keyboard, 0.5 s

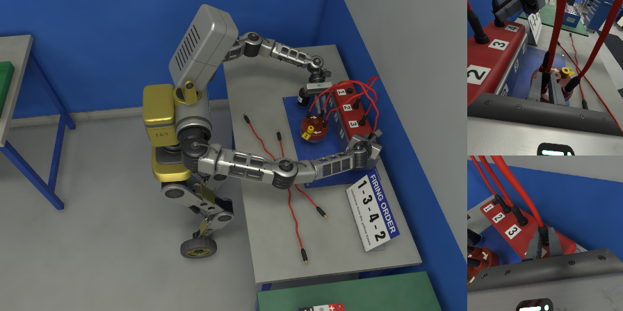R 532 1186 856, 49 46 74, 83 0 -56, 14. L 365 1207 1012, 10 41 -90, -99 0 -11, 14. Base. Camera 2168, -1 84 55, 100 1 0

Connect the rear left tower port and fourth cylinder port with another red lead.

R> z13 L> z13
